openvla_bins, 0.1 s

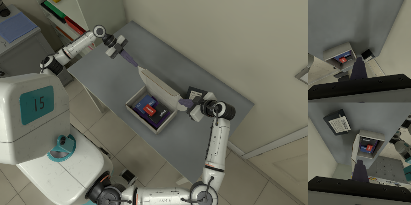R 133 -4 932, -47 -14 87, -67 70 -25, 0. L -109 -221 1129, 67 57 47, 64 -77 2, 0. Base. Camera 1932, 0 -43 -90

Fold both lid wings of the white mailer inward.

141 136 138 137 133 125 0 128 128 128 128 128 128 0 128 128 128
